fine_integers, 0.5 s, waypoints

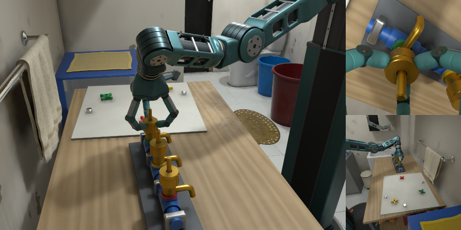R 640 -36 100, 0 0 -100, 29 96 0, 34, tips 0 -27 136, 20 12 136, -22 12 136. Base. Camera 969 602 504, -47 -75 -46, -85 53 0
63980,-3574,10012,-4663,-31057,66,3366,0,-2685,13623,2044,1180,13561,-2160,1247,13605,0,0,0

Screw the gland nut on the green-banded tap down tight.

63926,-3736,10035,-4833,-31024,52,4746,0,-3323,13621,2796,1647,13559,-2800,1657,13598,-1,0,-8
